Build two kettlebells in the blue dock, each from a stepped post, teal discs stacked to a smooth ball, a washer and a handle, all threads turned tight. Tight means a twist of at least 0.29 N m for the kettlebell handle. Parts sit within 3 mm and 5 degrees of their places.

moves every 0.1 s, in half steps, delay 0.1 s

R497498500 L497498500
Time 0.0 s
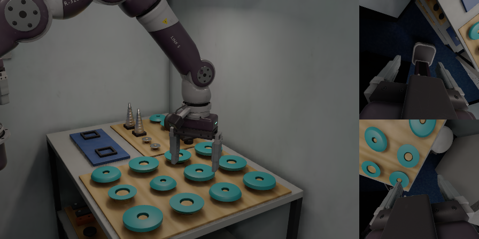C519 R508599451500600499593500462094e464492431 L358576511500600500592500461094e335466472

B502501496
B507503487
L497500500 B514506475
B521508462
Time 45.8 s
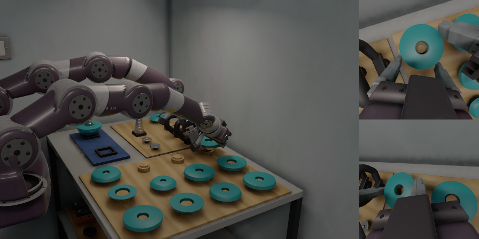C519 R539625552538569562576515437000e467562474 L517627560539592502504500400087e433554535

R442392523503490503500 L463392498499500496500
R427400530503488503500 L445402503499498496507
R415416537503486505500 L433412508499496498500
R403430544503486503500 L422426512499496498500
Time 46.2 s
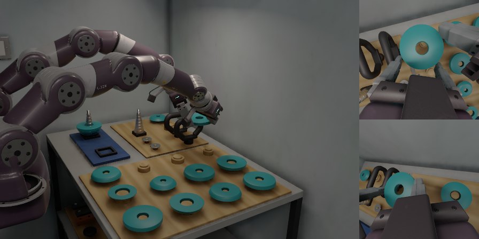C519 R526602557534569564580515442000e459541473 L504605563540592505511501401087e421529534

R396444546503484503500e460428516 L413442515499494498500e465458499
R387458547503482505500e482452514 L406454517499492498500e433434496
R381468548503480505500e454460514 L401464518499492496500e463452498
R378474549503480503500 L400474518501492498500e431448493
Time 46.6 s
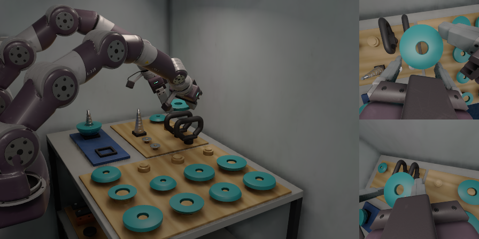C519 R509594564528569567585516449000e452531475 L486597568539592508520500402087e409518533

R378484549503482505500 L400482518501492498500e434456492
R378490549503480505500 L402488518501492498500e438462493
R379496547503480505500 L403494519501492498500e441472494
R379500547503480505500 L403500521499490498500e445478495
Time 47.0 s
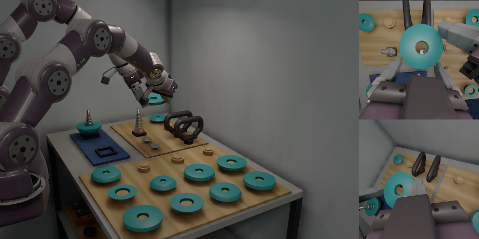C519 R486592573520569570590515459000e442524478 L463595574538592513531501405087e394507531

R379504547503480505500 L403504521499490498500e449480496
R379506547501482504500 L405506521501492498500
R378510545501482504500 L405510521502492499500
R380512543503480505500 L405514519501492498500
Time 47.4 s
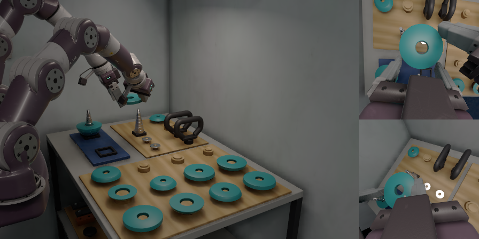C519 R460595583512569572595515471000e431524483 L437597582536592518543500410087e380502529

R380514543502480507500 L405516519501492498500
R380516543502480507500 L407516522502490499500
R380516543503482505500 L409518522502490501500
R383518540501482504500 L411520521500492500500
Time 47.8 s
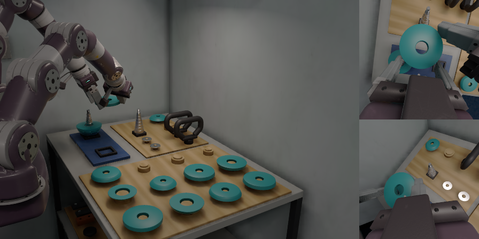C519 R438600592502569573597515482000e423529489 L415602588534592522554500416087e372502529

R390516538501484504500 L418520519501494498500
R411512529503486505500 L439514512501496498500
R436506522503490505500 L463508506500500500500
R459498512 L486502498
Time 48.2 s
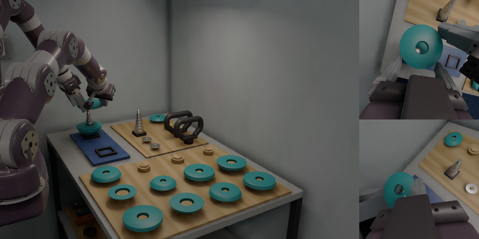C519 R423604597497569572598515489000e418533493 L401606592532592524560500420087e368503531

L502498494501506498500
hold
R485492502501496504500
hold
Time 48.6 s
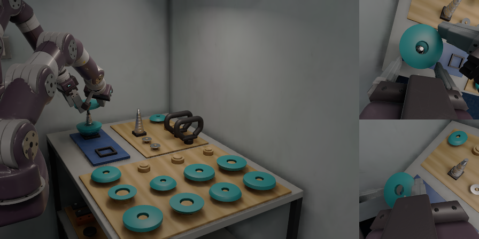C519 R421605598496569572598516491000e417534494 L399607592531592524560500420087e368504531

hold
R484492500
hold
R485494500 L510496493
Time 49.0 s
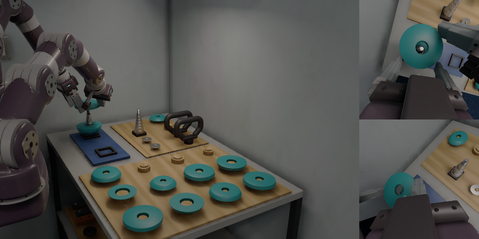C519 R421605598496569572598515491000e417534494 L399607592531592524560500420087e368504531

R486508498 L511510491
R488524497 L509526490
R488546499 L509548490501506498500
R485560500 L508562492
